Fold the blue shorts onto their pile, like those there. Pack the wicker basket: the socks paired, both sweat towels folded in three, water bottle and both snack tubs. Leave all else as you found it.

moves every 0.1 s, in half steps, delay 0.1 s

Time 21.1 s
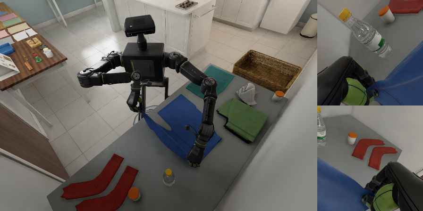C551 R460697403521597488449500414000t517532623i521547625m504544624r488547621l473549610e386647429 L534728330503599487560508580001t516468624i522451625m504452626r488453622l473451610e568672426

hold
hold
hold
L499496501
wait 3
B495504500
B485511500
B474520500
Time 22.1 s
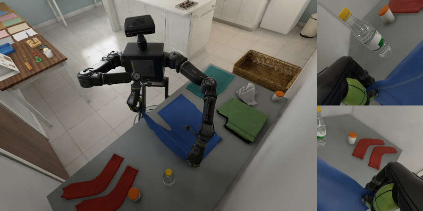C551 R461698403521597488449500414000t517533623i521547625m504544624r488547621l473549610e387647430 L535729330503599488560508580001t516468624i522451625m504452626r488453622l473451610e568672427

B465527500
B457533499
B452536499
B450538499
B450539500
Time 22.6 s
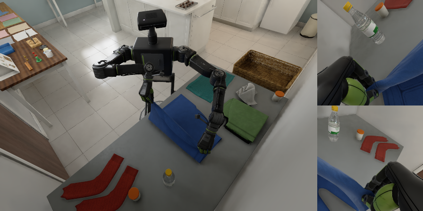C551 R483697426521597488449500414000t517533623i521547625m504544624r488547621l473549610e409646452 L556728352503599487560509580001t516468624i522451625m504452626r488453622l473451610e590672449

B452537500
B457533500
B463528500
B471522500
B481515500
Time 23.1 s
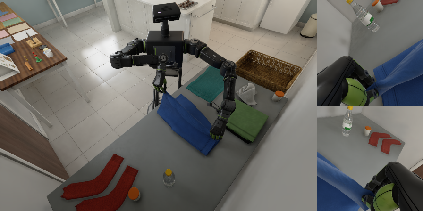C551 R502697445520597488449500414000t517533623i521547625m504544624r488547621l473549610e427647472 L576728372503599487560509579001t516468624i522451625m504452626r488453622l473451610e609672468

hold
hold
R494500497
hold
hold
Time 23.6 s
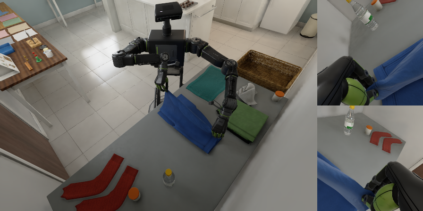C551 R502698446521597488449500414000t517533623i521547625m504544624r488547621l473549610e429647473 L576729372503599487560508579001t516468624i522451625m504452626r488453622l473451610e610672469

hold
hold
hold
hold
hold
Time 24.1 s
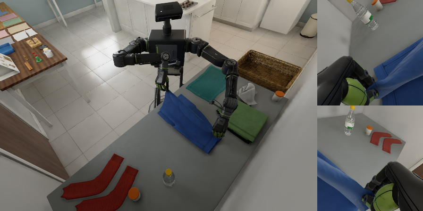C551 R503697447521597488449500414000t517533623i521547625m504544624r488547621l473549610e430647473 L577728373503599487560509580001t516468624i522451625m504452626r488453622l473451610e611672470

hold
hold
hold
hold
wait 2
R496496499 L494492497
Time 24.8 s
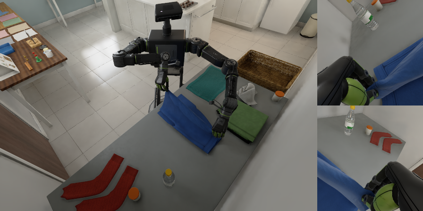C551 R503697447521597488449500414000t517533623i521547625m504544624r488547621l473549610e430647473 L577728373503599487560508580001t516468624i522451625m504452626r488453622l473451610e611672470

R493494496 L490488493
R487492493 L484484487
R483490489500502500500 L480480483501502499500
R480488483 L475476477
R479488482500502500500 L473476473501502499500
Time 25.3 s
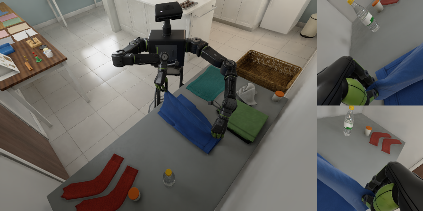C551 R501696444520597488448500414000t517533623i521547625m504544624r488547621l473549610e427646474 L574725369503599488561508579001t516468624i522451625m504452626r488453622l473451610e605671465

R479490482500502500500 L472476472501502496500
R479490482499502499500 L470476470
R479492482499502499500 L470476470501502499500
R479492482 L472478472501502499500
R479492482500502500500 L472482475503500497500
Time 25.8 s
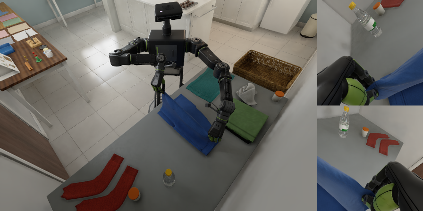C551 R496694438521597487447500415000t517533623i521547625m504544624r488547621l473549610e422646476 L567720361504599489562505578001t516468624i522451625m504452626r488453622l473451610e588669457

R480494483 L479488484i496524487
R484496490 Le426494486
R493496499 L501496504499500499500e465498496
R500496503
hold
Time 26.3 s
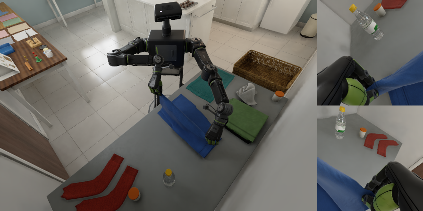C551 R492693435521597487446500416000t517533623i521547625m504544624r488547621l473549610e421646477 L563718357506599490563504578001t516468624i522451625m504452626r488453622l473451610e572668453

hold
hold
hold
R499500504
hold
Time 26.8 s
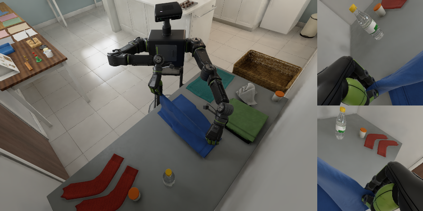C551 R493693435520597487446500416000t517533623i521547625m504544624r488547621l473549610e421646477 L563718357506599490563504578001t516468624i522451625m504452626r488453622l473451610e572668453

hold
hold
hold
hold
hold
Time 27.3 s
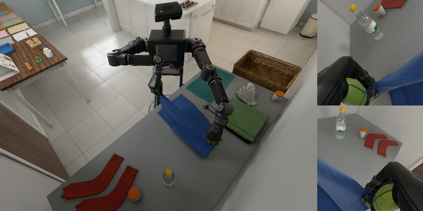C551 R493694435520597487446500416000t517533623i521547625m504544624r488547621l473549610e421646477 L563718357506599490563504578001t516468624i522451625m504452626r488453622l473451610e572668453

hold
hold
hold
hold
hold
hold
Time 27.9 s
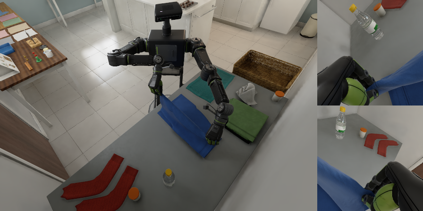C551 R493694435520597487446500416000t517533623i521547625m504544624r488547621l473549610e421646477 L563718357506599490563504578001t516468624i522451625m504452626r488453622l473451610e572668453

R504500507 L501496507499500501500e534504506
R511502514497500500500 L503498511497500503500
R520508523 L511502517496500504500
R524512527499502501500 L514504520494502503500
R528514531496502501500 L516506521493502504500
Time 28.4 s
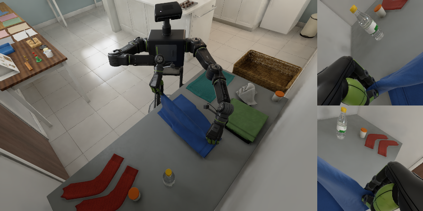C551 R496695438520597486446499416000t517533623i521547625m504544624r488547621l473549610e424647475 L565719358504599488563507578001t516468624i522451625m504452626r488453622l473451610e587669457

R530518535 L513506521493502507500
R531520537496500501500e540492489 L514506520492502508500
R532520535496500501500e545480492 L514508520492502506500
R531522534496500501500e545488492 L514510520492500506500
R530524533496500501500 L513508518492500506500
